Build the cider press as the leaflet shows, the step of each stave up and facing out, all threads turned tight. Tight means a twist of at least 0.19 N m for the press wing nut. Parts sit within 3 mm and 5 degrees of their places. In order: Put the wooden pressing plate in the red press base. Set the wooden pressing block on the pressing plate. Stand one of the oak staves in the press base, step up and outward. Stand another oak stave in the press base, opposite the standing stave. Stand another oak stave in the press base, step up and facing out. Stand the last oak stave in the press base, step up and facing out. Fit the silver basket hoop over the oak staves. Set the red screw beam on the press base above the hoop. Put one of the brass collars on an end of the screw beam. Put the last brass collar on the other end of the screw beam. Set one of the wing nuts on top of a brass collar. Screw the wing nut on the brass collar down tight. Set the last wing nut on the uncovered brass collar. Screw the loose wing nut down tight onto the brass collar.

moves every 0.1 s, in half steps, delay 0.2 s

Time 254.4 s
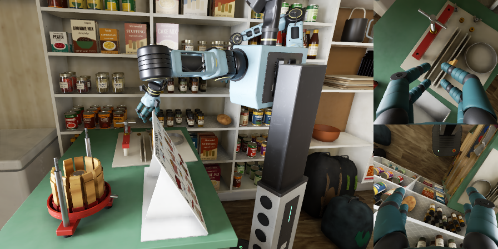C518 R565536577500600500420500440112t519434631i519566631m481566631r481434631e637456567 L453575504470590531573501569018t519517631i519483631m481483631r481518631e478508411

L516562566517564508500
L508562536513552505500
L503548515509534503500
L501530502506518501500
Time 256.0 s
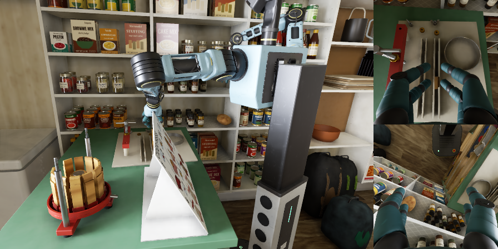C518 R565536577500600500420500440112t519434631i519566631m481566631r481434631e637456567 L457588521487583554597500523018t519517631i519483631m481483631r481518631e471514420

L503524498
L503514498t500495500i500505500m500504500r500495500
L503506498t500496500i500504500m500504500r500495500
Lt500497499i500505499m500504499r500495499
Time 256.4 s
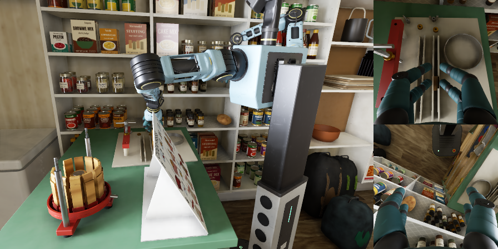C518 R565536577500600500420500440112t519434631i519566631m481566631r481434631e637456567 L457593521488583555598500522012t519514631i519486631m481485631r481515631e471515422

Lt500489495i500517492m500516493r500483492
Lt500483491i500525485m500526486r500474485
Lt500486493i500520488m500524487r500476486
Lt500494497i500510495m500516493r500485493
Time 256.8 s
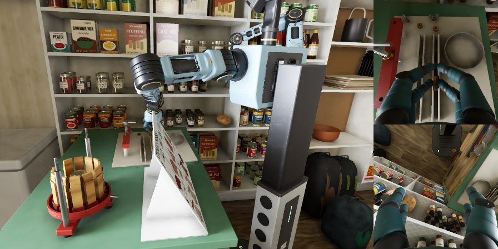C518 R565536577500600500420500440112t519434631i519566631m481566631r481434631e637456567 L457594521488583555598500522000t519508630i519493629m481489630r481510631e471515422

L503490501t500501501i500501500m500506498r500494498
L503474501t500503501i500496501m500502499r500498499
L502444499500490500500t500503501
L499410496500472500500
L490392482500454500500t500496498i500506497m500511495r500489495
